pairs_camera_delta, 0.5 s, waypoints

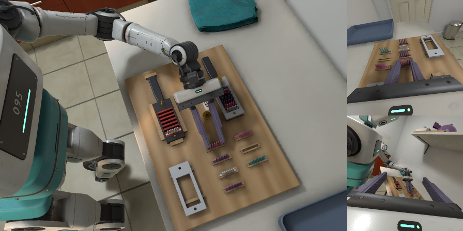R -144 247 474, 20 -87 46, 92 0 -39, 128. L 116 72 835, 34 93 15, -93 35 -6, 33. Camera 849, -10 -42 -90

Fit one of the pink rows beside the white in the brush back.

R: rotation rx=+0.0 ry=+0.1 rz=+0.1 | L: position x=-48 y=-49 z=-26 rotation rx=+0.1 ry=+0.0 rz=-0.1 grip=-4
